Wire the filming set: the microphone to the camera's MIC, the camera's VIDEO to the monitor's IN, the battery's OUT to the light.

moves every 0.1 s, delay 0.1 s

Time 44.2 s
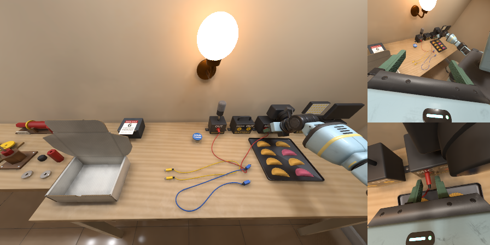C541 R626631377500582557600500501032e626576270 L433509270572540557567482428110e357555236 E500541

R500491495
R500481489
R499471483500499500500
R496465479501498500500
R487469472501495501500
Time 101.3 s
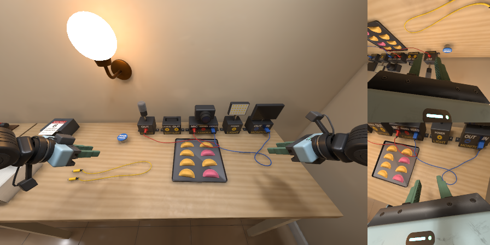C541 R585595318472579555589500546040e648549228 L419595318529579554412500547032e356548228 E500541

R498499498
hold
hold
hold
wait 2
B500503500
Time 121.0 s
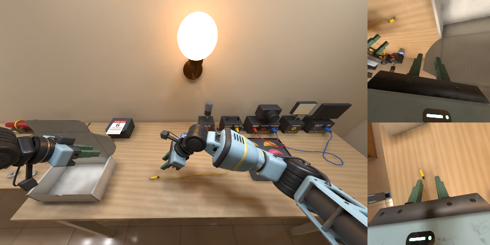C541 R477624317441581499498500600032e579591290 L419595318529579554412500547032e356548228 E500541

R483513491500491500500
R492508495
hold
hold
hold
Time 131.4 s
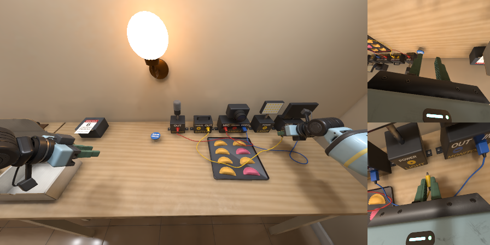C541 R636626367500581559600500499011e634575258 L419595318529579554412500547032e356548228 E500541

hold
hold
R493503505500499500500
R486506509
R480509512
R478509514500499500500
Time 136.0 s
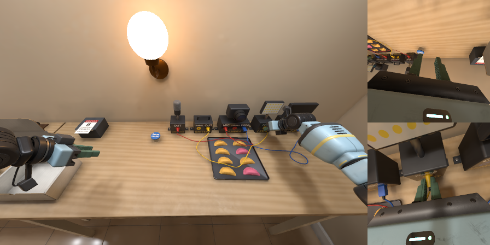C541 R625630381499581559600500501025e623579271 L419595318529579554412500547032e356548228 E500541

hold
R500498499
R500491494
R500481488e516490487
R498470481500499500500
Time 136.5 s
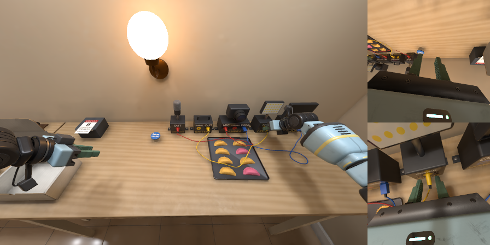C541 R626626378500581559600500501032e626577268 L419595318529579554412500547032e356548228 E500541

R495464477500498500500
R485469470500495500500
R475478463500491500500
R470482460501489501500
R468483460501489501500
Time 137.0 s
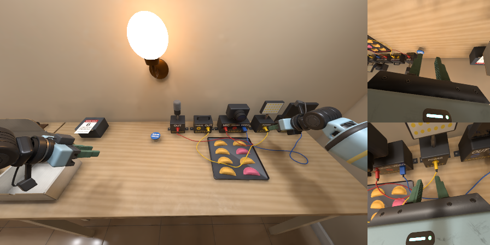C541 R616611361493580560599499512032e638570253 L419594318529579554412500547032e356548228 E500541

R467485460500489500500
R468485460500489500500
R470485462500489501500
R472487465500490501500
R478490473500493501500
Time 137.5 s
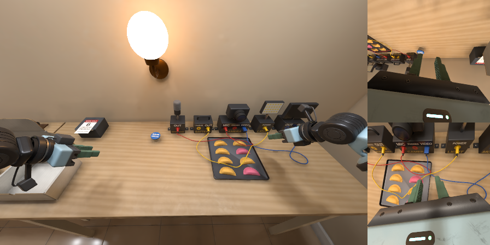C541 R600603340482580558595500531032e645561239 L419594318529579554412500547032e356548228 E500541

R486493482500495501500
R493497491500497500500
hold
hold
hold
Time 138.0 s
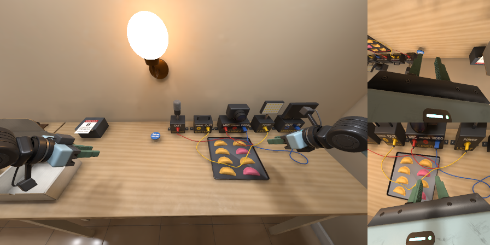C541 R596602335479579557594500535032e646558236 L419594318529579554412500547032e356548228 E500541

hold
hold
hold
hold
hold
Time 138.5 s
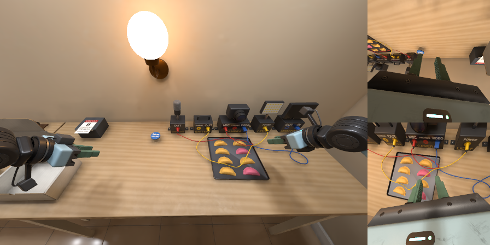C541 R596602335479579557594500535032e646558237 L419594318529579554412500547032e356548228 E500541

hold
hold
hold
hold
hold
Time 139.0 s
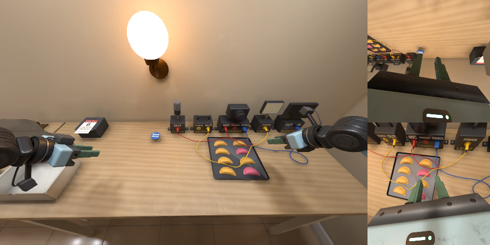C541 R596602335479579557594500535032e646558237 L419594318529579554412500547032e356548228 E500541

done
